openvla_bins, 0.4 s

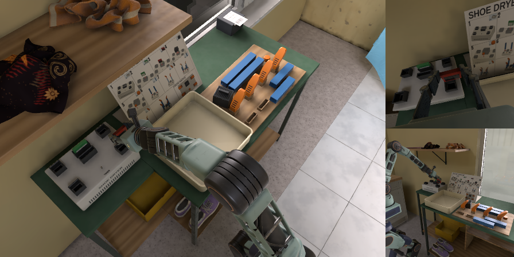R -263 9 1057, -59 -9 80, 65 -64 41, 58. Base. Camera 1095, 0 -54 -84

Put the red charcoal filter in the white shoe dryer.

60 152 113 128 128 128 88 128 128 128
